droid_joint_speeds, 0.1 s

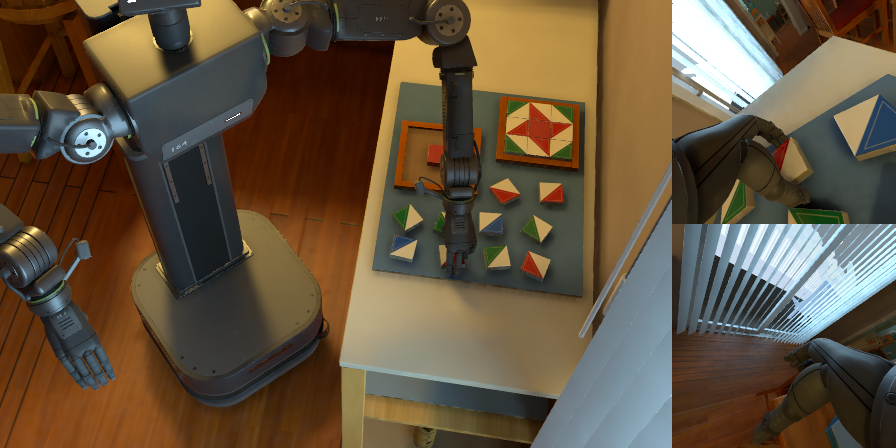R joints 16 127 -17 124 105 -39 29, 422 -380 386, 0 0 -100, 100 0 0, 81, tips 13 -10 103, 18 89 104, 3 90 105, -11 90 102, -24 88 86. L joints 74 68 -119 94 80 -9 -1, 469 338 22, 0 -1 -100, -85 52 -1, 63, tips 13 -2 105, 20 -77 106, 5 -77 105, -9 -34 55, -18 -33 50. Torso joints 743. Base. Camera 1101 -382 1677, -43 29 -85, 58 82 -1

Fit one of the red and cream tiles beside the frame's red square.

[0.00, 0.00, 0.00, 0.00, 0.00, 0.00, 0.00, 0.00, 0.000, 0.000, 0.000, 0.000, 0.000, 0.000, 0.000, 0.000, 0.000, 0.000, 0.000, 0.000, 0.000, 0.000, 0.000, 0.00, 0.00, 0.00, 0.00, 0.00, 0.00, 0.00, 0.24, -0.001, -0.012, 0.000, 0.000, 0.012, 0.000, 0.000, 0.026, 0.000, 0.000, 0.000, 0.000, 0.000, 0.000, 0.000, 0.000, 0.000, 0.000, 0.00]
